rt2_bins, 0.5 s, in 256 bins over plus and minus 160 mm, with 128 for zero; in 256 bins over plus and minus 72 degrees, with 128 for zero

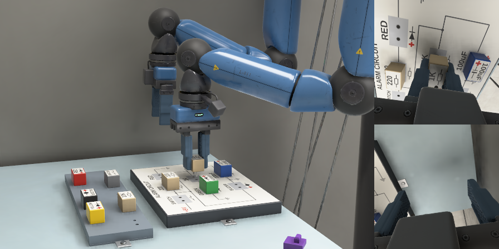R 393 -190 919, 5 0 -100, 0 -100 0, 94. L 360 25 860, 0 0 -100, -100 -9 0, 25. Camera 632 1140 1197, -22 -95 -22, -97 22 0

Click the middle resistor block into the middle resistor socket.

0 128 128 128 128 128 128 0 128 128 112 128 128 128 255
